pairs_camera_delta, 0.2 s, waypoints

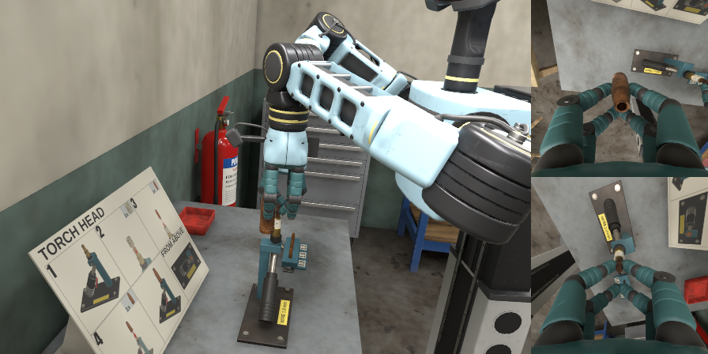R 35 61 923, -7 94 34, -91 -20 36, 3, tips 18 -10 130, 19 10 131, -19 6 128, -19 -4 128. L 23 51 679, -7 94 34, 1 -34 94, 16, tips 19 17 130, 19 -15 130, -19 -5 130, -19 5 130. Base. Camera 602, 7 -94 -34

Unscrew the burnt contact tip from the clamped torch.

R: position x=-13 y=-2 z=+1 rotation rx=+2.6 ry=-36.1 rz=-13.1 grip=-3 thumb thumb_x=+0 thumb_y=+19 thumb_z=-10 index index_x=+0 index_y=-31 index_z=-19 middle middle_x=+0 middle_y=-24 middle_z=-15 ring ring_x=+0 ring_y=+24 ring_z=-16 | L: position x=+0 y=+0 z=+0 grip=-15 thumb thumb_x=+0 thumb_y=-27 thumb_z=-14 index index_x=+2 index_y=+42 index_z=-34 middle middle_x=+0 middle_y=+40 middle_z=-37 ring ring_x=+0 ring_y=-40 ring_z=-37 | base forward=+0 left=+0 turn_left=+0.0
